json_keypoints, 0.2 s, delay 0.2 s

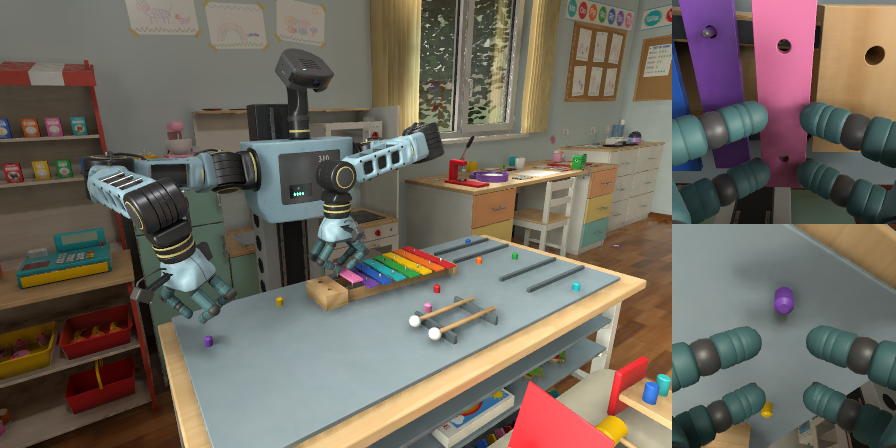R 440 -385 66, -13 23 -96, -86 -51 0, 21, tips 19 -18 109, 19 19 109, -19 19 109, -19 -18 109. L 393 -82 58, 0 0 -100, 0 -100 0, 15, tips 19 15 109, 19 -16 110, -19 -16 110, -19 15 109. Base. Camera 1058 -470 390, -83 48 -27, 51 86 -4
{"right": {"points": [455.3, -412.5, 182.2, 457.1, -374.9, 66.5, 422.0, -395.6, 66.4], "thumb": [18.6, -18.4, 108.8], "index": [18.6, 18.6, 109.2], "middle": [-18.6, 18.5, 109.2], "ring": [-18.6, -18.4, 108.9]}, "left": {"points": [393.4, -82.4, 177.7, 393.5, -99.4, 57.7, 393.4, -64.8, 57.8], "thumb": [18.6, 15.1, 109.1], "index": [18.6, -15.7, 109.9], "middle": [-18.6, -15.6, 109.6], "ring": [-18.6, 15.2, 109.4]}, "base": [0.0, 0.0, 0.000]}

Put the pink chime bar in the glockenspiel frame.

{"right": {"points": [455.5, -410.5, 182.4, 457.3, -373.0, 66.6, 422.1, -393.6, 66.5], "thumb": [18.6, -18.4, 108.7], "index": [18.6, 18.7, 109.1], "middle": [-18.6, 18.6, 109.1], "ring": [-18.6, -18.5, 108.9]}, "left": {"points": [394.1, -80.5, 177.1, 394.2, -90.2, 57.1, 394.2, -70.2, 57.2], "thumb": [18.6, 8.2, 104.3], "index": [18.6, -3.7, 100.9], "middle": [-18.6, -3.8, 102.2], "ring": [-18.6, 4.3, 101.7]}}
